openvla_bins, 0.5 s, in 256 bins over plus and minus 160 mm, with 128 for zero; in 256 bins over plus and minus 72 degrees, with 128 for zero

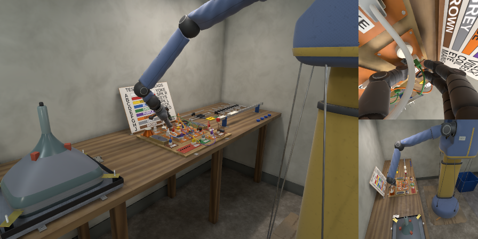R -66 17 1512, 34 47 82, -36 -74 57, 23, tips 0 -24 177, 15 22 178, -15 22 178. Base. Camera 1232, 0 -96 -29

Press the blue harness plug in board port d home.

121 90 102 128 128 128 39 128 128 128 128 128 128 128 128 128 128 128 128
